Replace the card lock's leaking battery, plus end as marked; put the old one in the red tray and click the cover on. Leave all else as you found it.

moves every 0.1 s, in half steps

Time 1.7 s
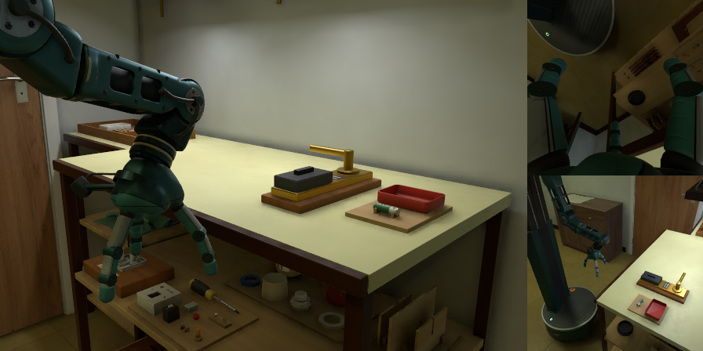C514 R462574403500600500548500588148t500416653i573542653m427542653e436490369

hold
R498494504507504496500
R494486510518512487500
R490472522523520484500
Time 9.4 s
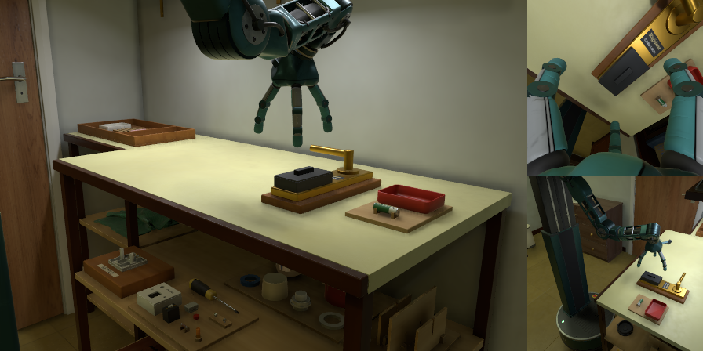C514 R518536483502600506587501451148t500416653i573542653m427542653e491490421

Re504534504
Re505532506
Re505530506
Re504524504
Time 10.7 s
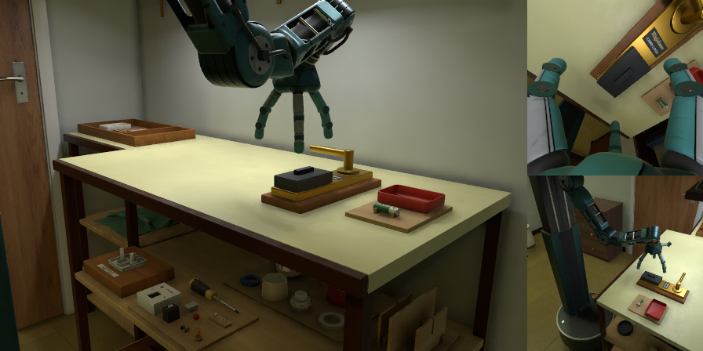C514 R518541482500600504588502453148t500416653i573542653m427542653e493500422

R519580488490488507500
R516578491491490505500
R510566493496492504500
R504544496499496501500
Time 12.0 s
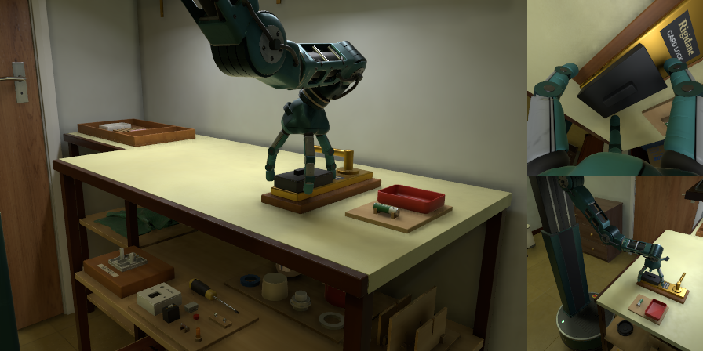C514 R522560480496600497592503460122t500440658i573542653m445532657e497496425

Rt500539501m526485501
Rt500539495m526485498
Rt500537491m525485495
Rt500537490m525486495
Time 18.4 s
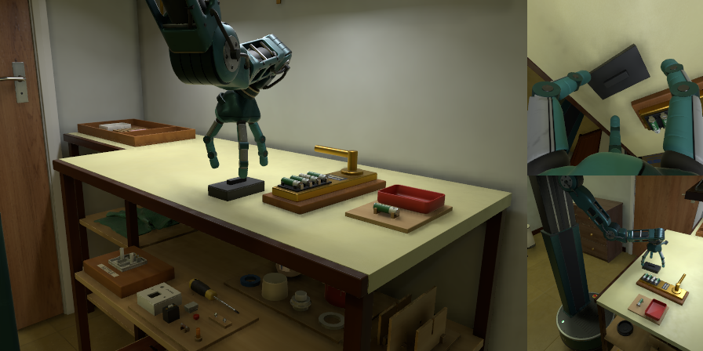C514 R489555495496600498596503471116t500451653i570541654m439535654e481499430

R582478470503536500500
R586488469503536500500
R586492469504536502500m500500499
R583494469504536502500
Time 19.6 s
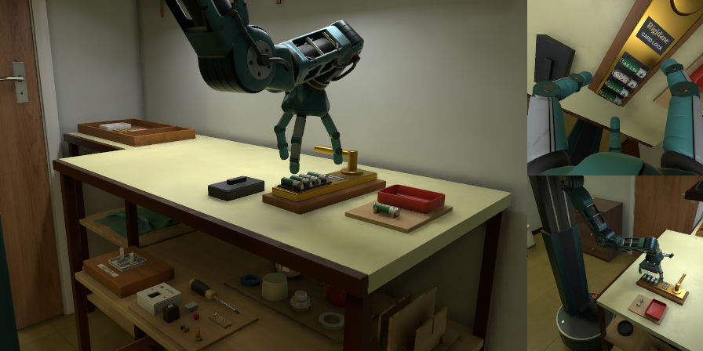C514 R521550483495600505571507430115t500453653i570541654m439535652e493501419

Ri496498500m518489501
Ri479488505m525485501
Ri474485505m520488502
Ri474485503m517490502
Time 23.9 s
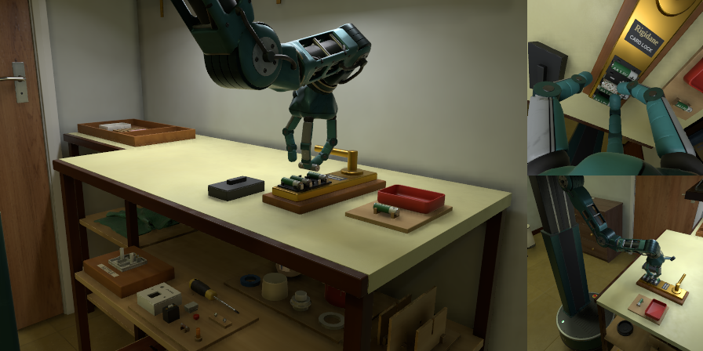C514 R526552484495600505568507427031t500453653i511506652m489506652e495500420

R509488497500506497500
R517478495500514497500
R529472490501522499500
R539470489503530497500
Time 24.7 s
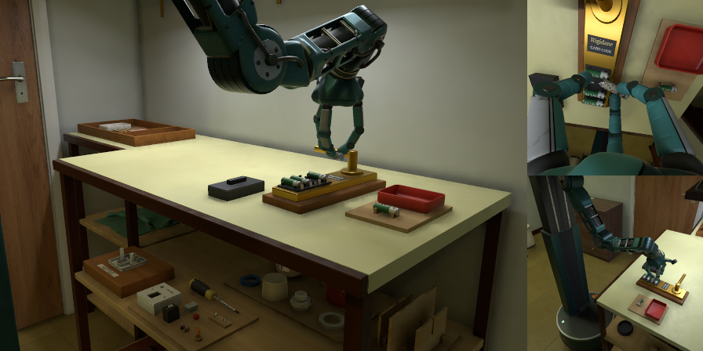C514 R539545480501600509538508408031t500453653i511506652m489506652e497501415

R544500486504536496500
R544500486506534497500
R547500486506534497500
R547500486506536497500
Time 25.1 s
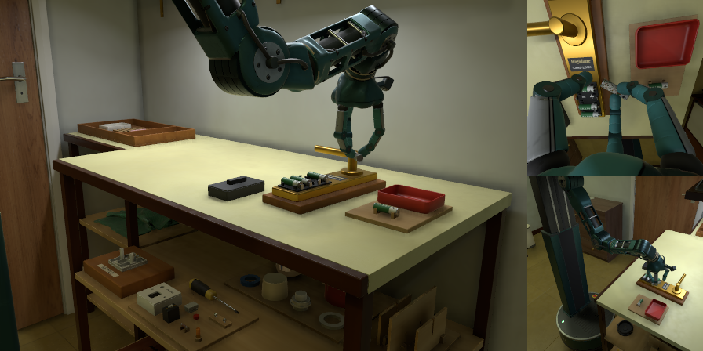C514 R550545477506599512513511401031t500453653i511506652m489506652e498502413

R544500486507536496500
R544500486507534496500
R546500485507534499500
R546500485507534499500
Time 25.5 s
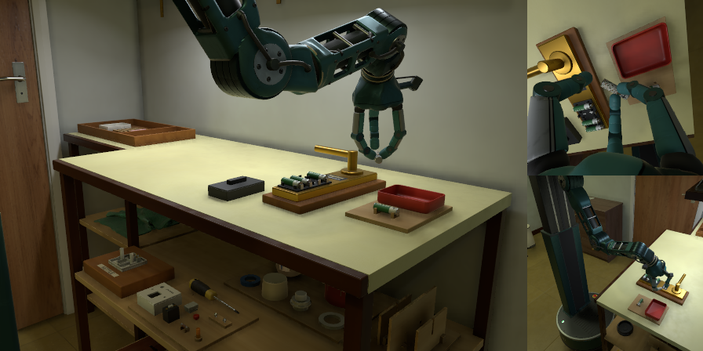C514 R560545474510598515487517402031t500453653i511506652m489506652e499503410

R546500485509534497500
R544502486509534497500
R544508486508534500500
R543516487508532500500
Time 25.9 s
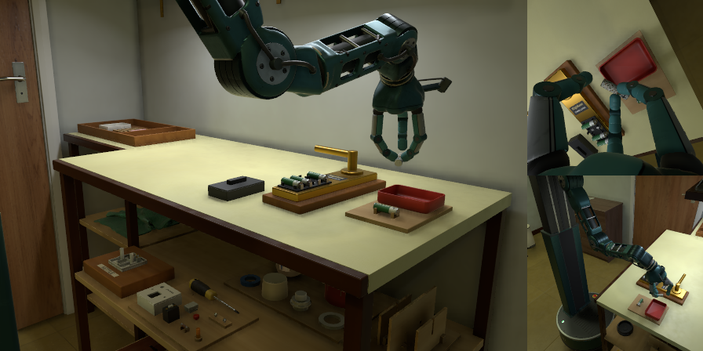C514 R570546471515597518462523410031t500453653i511506652m489506652e500502409

R534530490507526499500
R526538492504520499500
R514534495503512500500
R504522499
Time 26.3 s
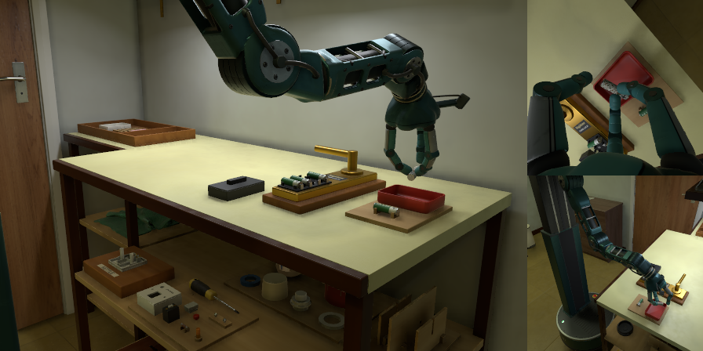C514 R576553470517597519449526418031t500453653i511506652m489506652e501502409

R500512500
hold
hold
hold
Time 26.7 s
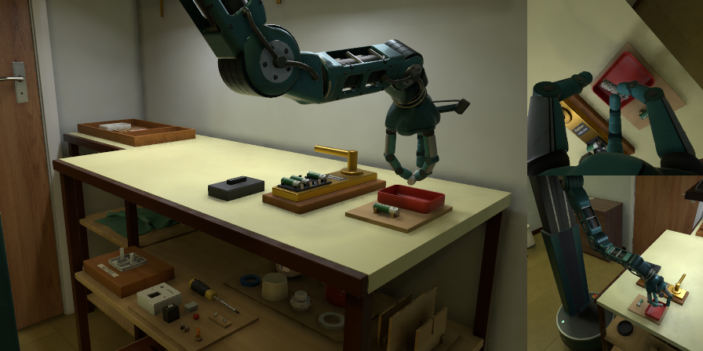C514 R576554470517596520448526418031t500453653i511506652m489506652e501502409

R500512503500498497500
R500524503
R500536503500498500500
R501538501
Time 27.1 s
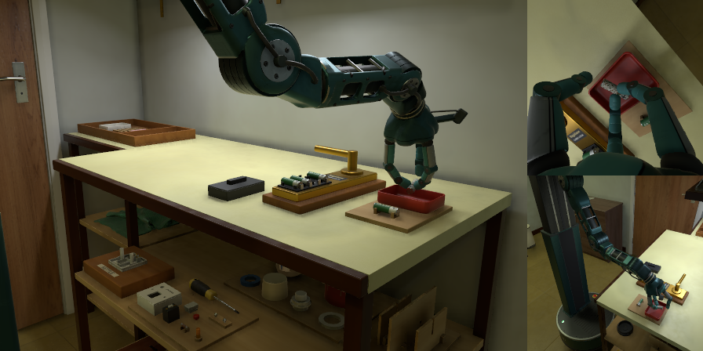C514 R576560470518596520450526418031t500453653i511506652m489506652e501502409

R501532499
R500522500
R500510500
hold
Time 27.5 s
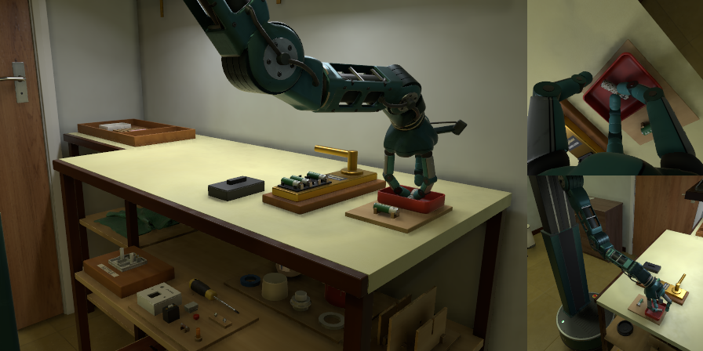C514 R576564470518596520450526418031t500453653i511506652m489506652e502501410

R500500500
hold
Rt500510500i502501499m501499498
Ri507504500m493504500
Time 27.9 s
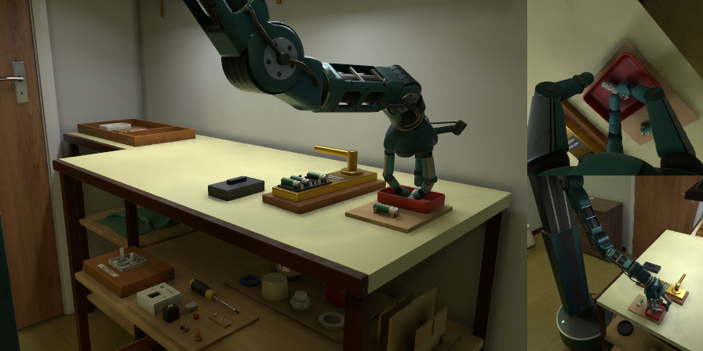C514 R576564470518596520450527418029t500458653i512507651m489506651e502501410

Ri510506499m490506499
Ri508504500
Ri500500501m499501501
Ri496498501m504498501
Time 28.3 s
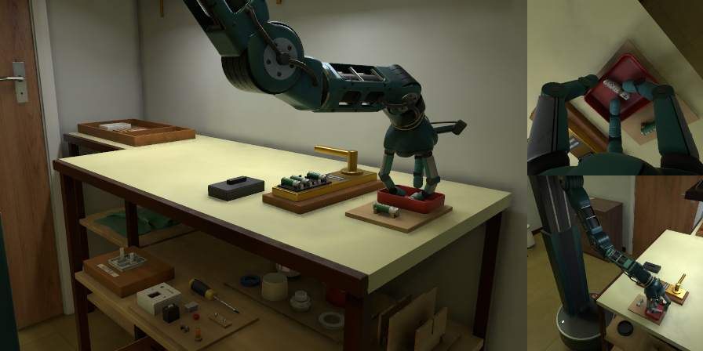C514 R576564470518596520450527418037t500463653i518511652m481511651e502501410

Ri495497501
hold
Ri498499500m502499500
hold
hold
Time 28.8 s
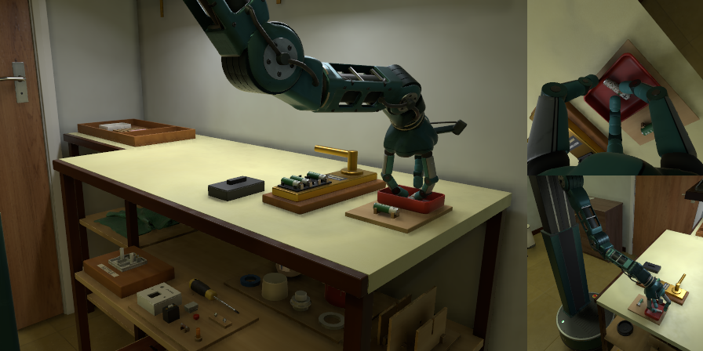C514 R576564470518596520450527418030t500463653i514508652m486508652e502501410

R500490500500498500500
R499478499
R496470496497492500500
R492470494494484500500
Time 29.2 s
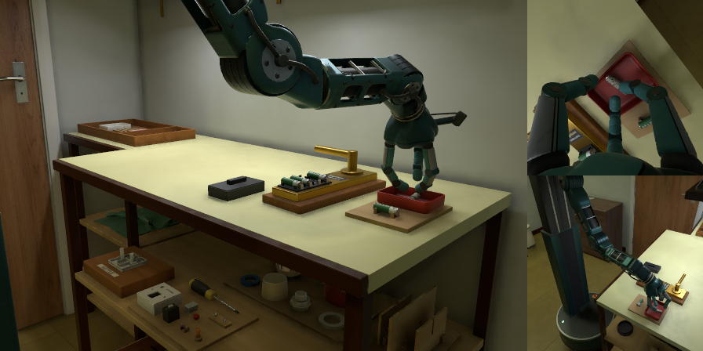C514 R575559470517596520454526415030t500463653i514508652m486508652e501501409

R489478491493476501500
R486490488492468500500
R485496487492464500500
R484500485492464500500
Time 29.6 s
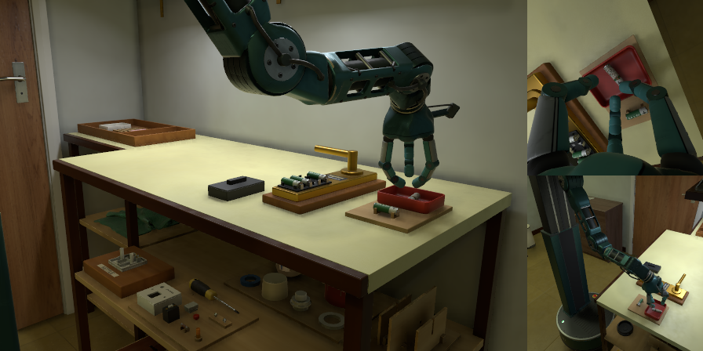C514 R572557467514598517475520405030t500463653i514508652m486508652e503501408

R484500485491466503500
R482500487491466503500
R485498487493464501500
R485498487493464501500
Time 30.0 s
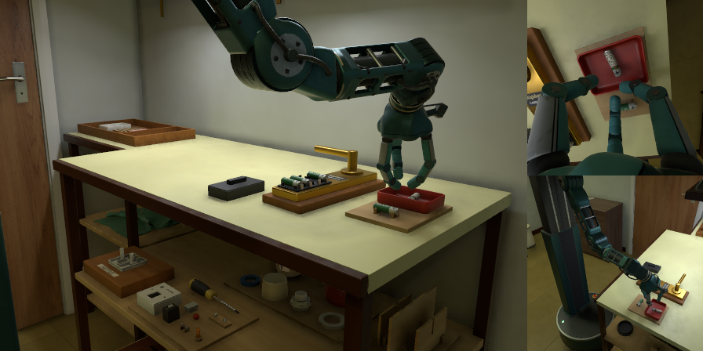C514 R569557464509599514502514401030t500463653i514508652m486508652e505500407

R484498485493466501500
R482500487493466504500
R482500487493464504500
R485500487494464503500
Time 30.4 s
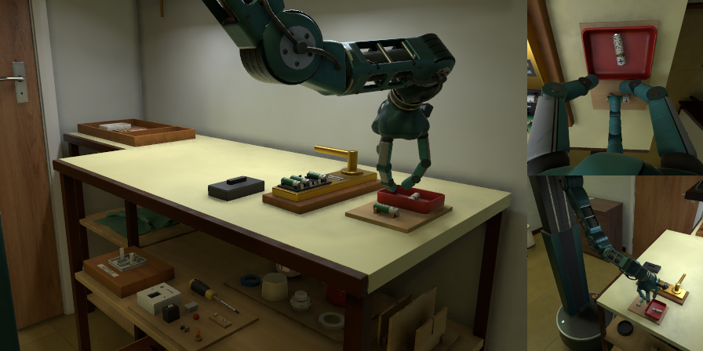C514 R565557461504599511528509404030t500463653i514508652m486508652e508498408

R484500485494464503500
R484498485494464503500
R484498485496464504500
R485500487496466504500
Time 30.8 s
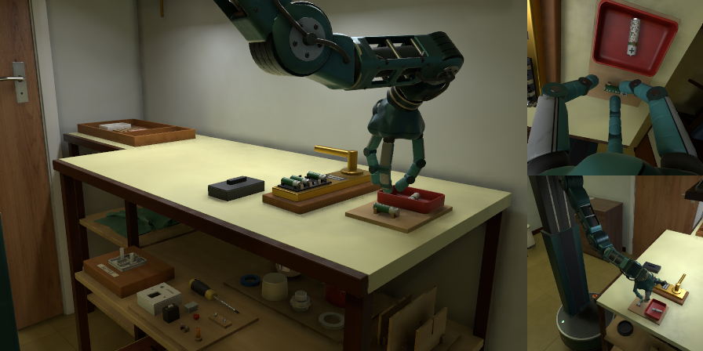C514 R561557457500600508552507415030t500463653i514508652m486508652e511495408

R485500487496466504500
R483500488496468504500
R489498491498474504500
R492500494500482503500
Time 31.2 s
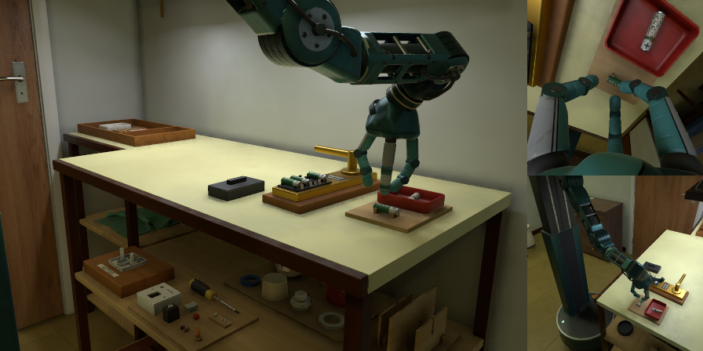C514 R558557455496600506569507428030t500463653i514508652m486508652e514492410

R496500496
hold
hold
hold
R500504500503498497500
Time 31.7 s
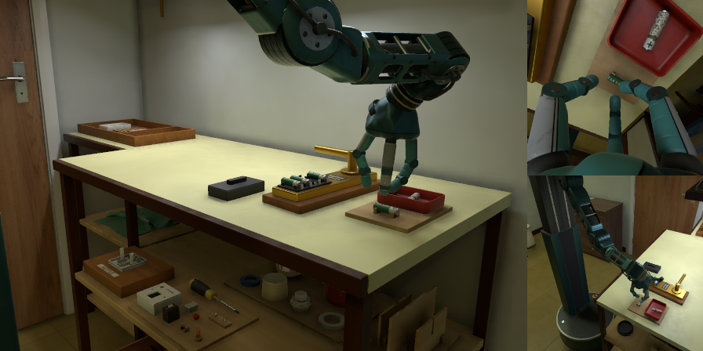C514 R558557455495600505571507429030t500463653i514508652m486508652e514492410

R499512499506494492500
R497526497507494490500
R497534497509494492500
R500532497
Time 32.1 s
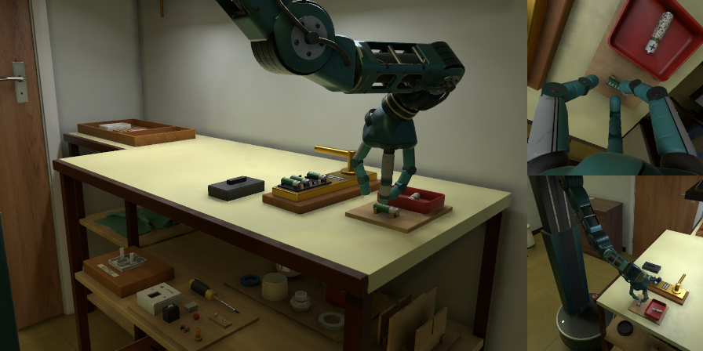C514 R558562454501599511574507433030t500463653i514508652m486508652e512495408

R499524499
hold
R500504500
hold
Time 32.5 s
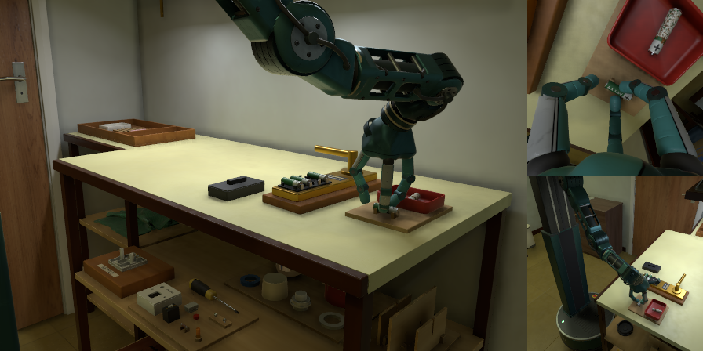C514 R558565454501599512574507433030t500463653i514508652m486508652e512495408

hold
Ri491495499m510494498
Ri479488486m521488486
Ri480488486
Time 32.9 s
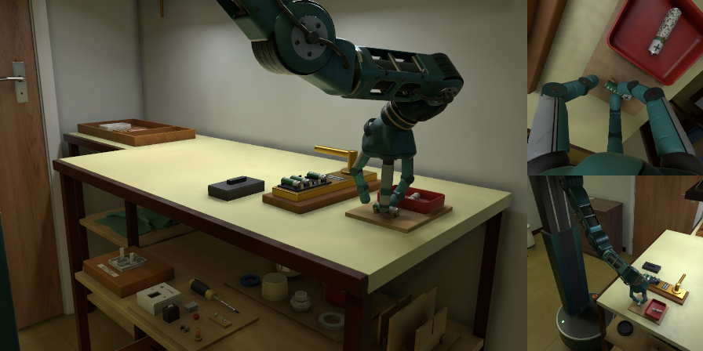C514 R558565454501599512574507433025t500463653i511506652m489506652e512495408

Ri479488485m521488485
hold
hold
hold
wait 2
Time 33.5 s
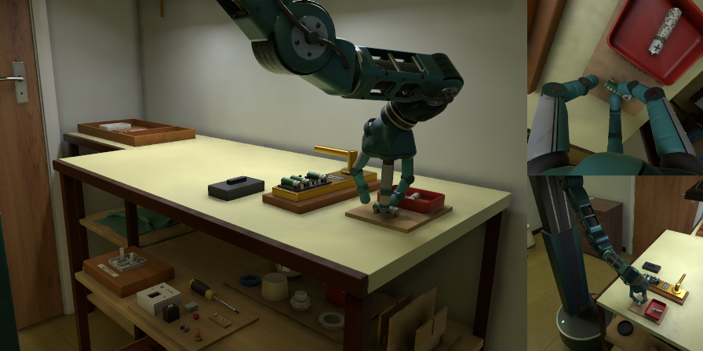C514 R558565454501599512574507433025t500463653i511507652m489506651e512495408

R499490501
R496476504
R482460516
R466450534499502501500
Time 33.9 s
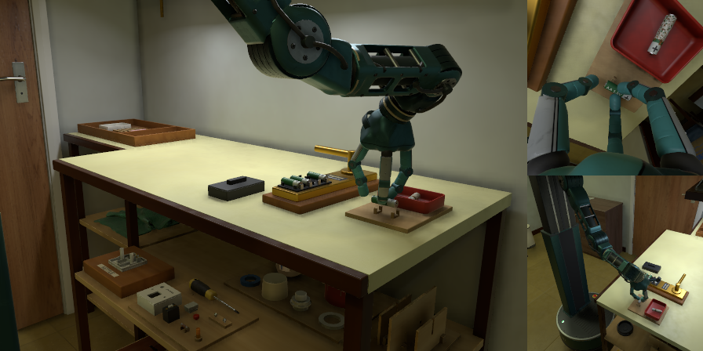C514 R556560456501599512574507433025t500463653i511506652m489506651e510496408

R447454552496504504500
R433466566496506504500
R425482572496506504500
R424492574496506507500
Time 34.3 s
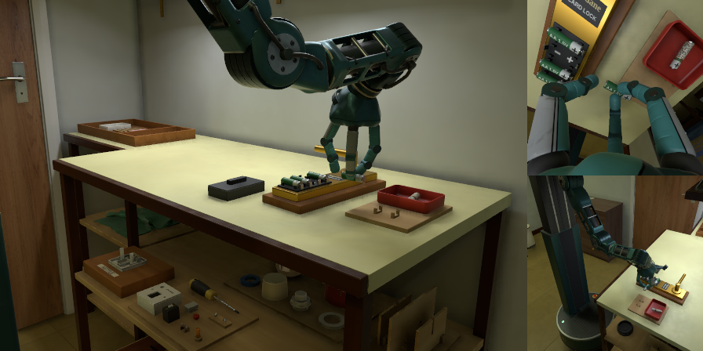C514 R542553468499600508571506430025t500463653i511506652m489506651e502500413

R425498572496504507500
R430500568497504506500
R446500553497504503500
R466500534
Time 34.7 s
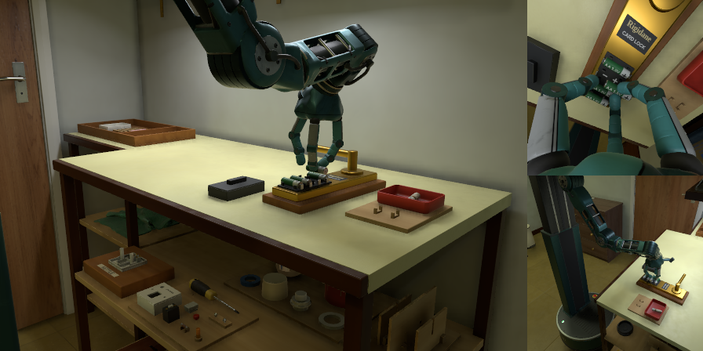C514 R527552482496600505569506428025t500463653i511506652m489506651e496500420

R484498515
R496498504501500501500
hold
hold
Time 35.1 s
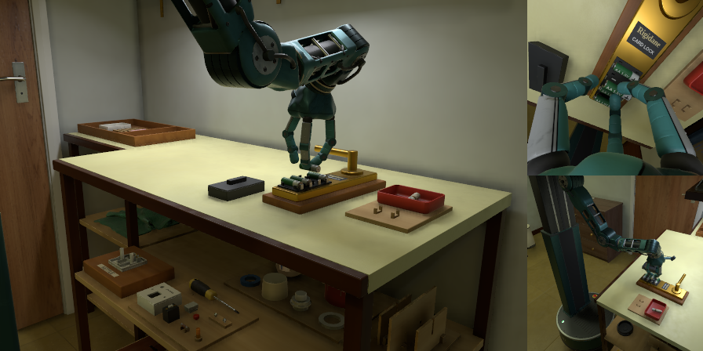C514 R525552484495600505569507428025t500463653i511506652m489506651e495500420

R501508499
R500518500
R500526500
R500530500
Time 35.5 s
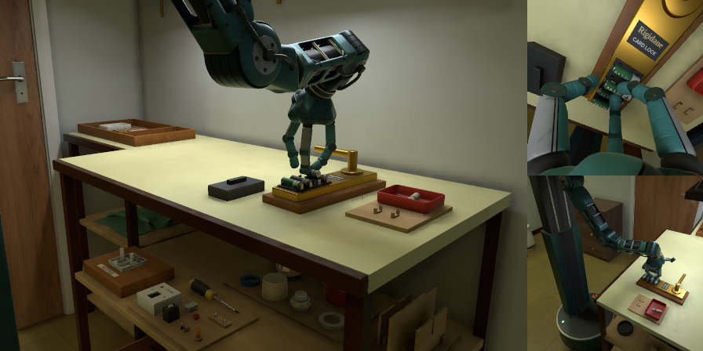C514 R525555484495600505569507428025t500463653i511506652m489506651e495500420

R501528499
R501524499
R501520499500502500500
R501512499
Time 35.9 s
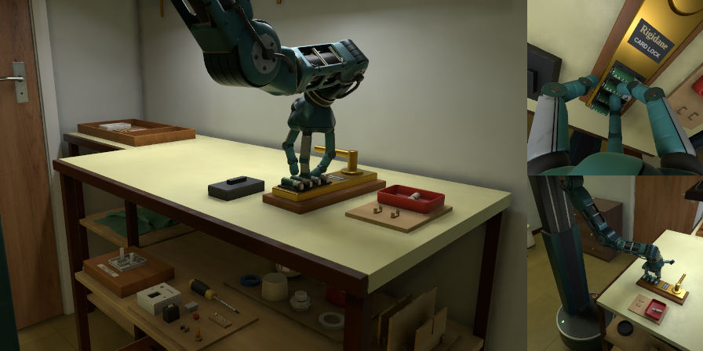C514 R525559484495600506568507427024t500463653i511506651m489506651e495500420

R501506499
R501500499
R501498499
hold
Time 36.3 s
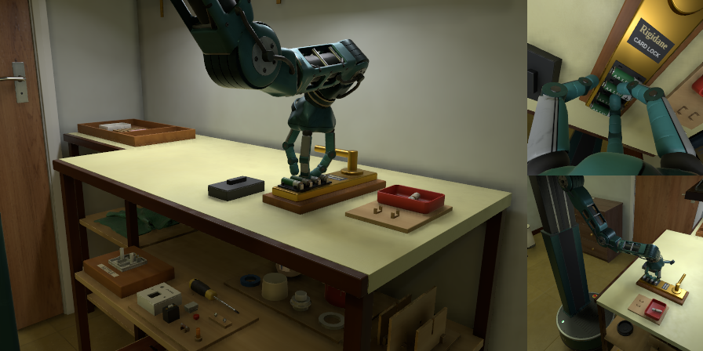C514 R525559484495600505568507427024t500463653i511506651m489506651e495500420

hold
Ri489494494m511494494
Ri499500500m501500500
Rt500499500i501500500m499501500
Rt500498500i502501500m498501500
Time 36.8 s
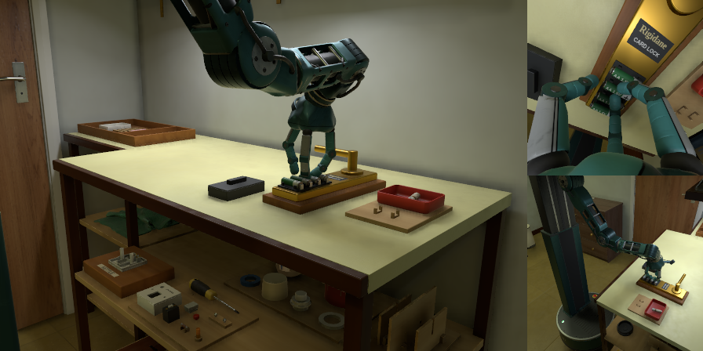C514 R525558484495600505568507427026t500462653i511507652m488507652e495500420

R501500499t500497500i502501500m498501500
R500500500t500496500i503502500m497502500
Rt500499500
Rt500501500i504502500m497502500
R500496500t500503500m496502501
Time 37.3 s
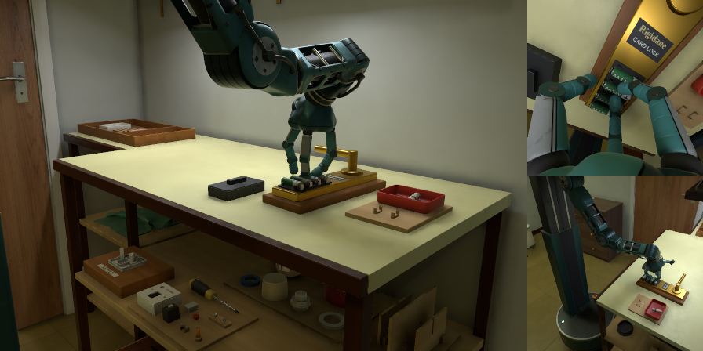C514 R525558484495600505568507427029t500460653i512507650m487507650e495500420

R500486500t500504500i505503501
R494478503t500505500i504502502m496502501
R483474505499498499500t500505500i505503501m496503501
R461478511t500505500i508505501m492505501
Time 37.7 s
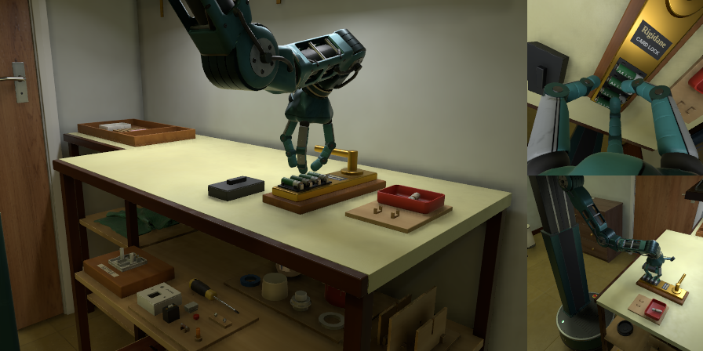C514 R523553485496600505569506428033t500466653i518510652m482510652e494500420

R434486520497496497500t500505500i508505501m492505501
R413496527496496498500
R404500529496496498500
R404508529496496496500i502501500
